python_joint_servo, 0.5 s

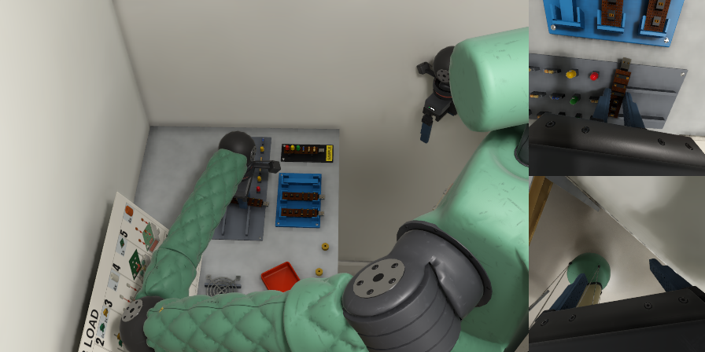R joints -19 28 16 131 35 -113 7, 425 -465 978, 1 1 -100, 1 -100 -1, 110. L joints 50 24 -80 93 54 -84 99, 694 -19 873, 0 0 -100, -52 85 0, 22. Torso joints 922. Base. Camera -105 630 2359, 44 -40 -80, -73 -68 -6
right.servo_j([-0.336, 0.491, 0.287, 2.293, 0.611, -1.974, 0.128])
right.gripper.move(0.110)
left.servo_j([0.881, 0.420, -1.394, 1.619, 0.936, -1.470, 1.725])
left.gripper.move(0.022)
torso.move(0.922)
base.move(0.000, 0.000, 0.000)

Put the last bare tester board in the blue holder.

right.servo_j([-0.338, 0.491, 0.287, 2.295, 0.610, -1.974, 0.128])
left.servo_j([0.888, 0.428, -1.385, 1.644, 0.944, -1.491, 1.733])
left.gripper.move(0.014)
base.move(0.000, 0.000, 0.001)
